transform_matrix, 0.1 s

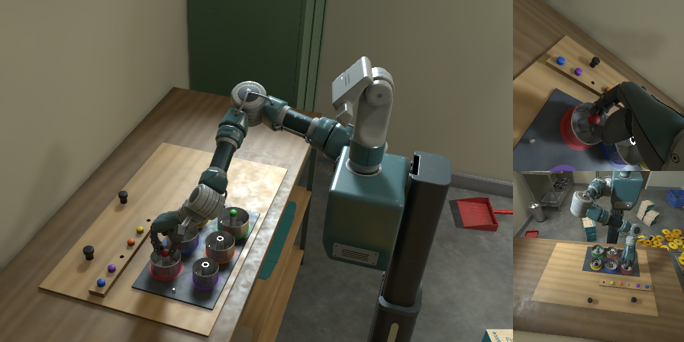R 525 70 80, 6 2 -100, 99 -10 5, 12, tips 13 31 124, 25 59 127, 6 58 125, -10 43 56, -22 42 51. Base. Camera 20 1081 1135, 21 -79 -58, -96 -28 4
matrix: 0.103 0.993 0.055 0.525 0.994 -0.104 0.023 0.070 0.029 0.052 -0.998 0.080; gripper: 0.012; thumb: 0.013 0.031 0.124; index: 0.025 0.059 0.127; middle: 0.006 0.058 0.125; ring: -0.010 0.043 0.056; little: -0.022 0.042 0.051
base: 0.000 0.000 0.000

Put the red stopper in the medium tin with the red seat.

matrix: 0.102 0.993 0.052 0.525 0.994 -0.103 0.023 0.069 0.028 0.050 -0.998 0.079; gripper: 0.014; thumb: 0.013 0.030 0.124; index: 0.025 0.060 0.126; middle: 0.006 0.060 0.125; little: -0.021 0.041 0.051
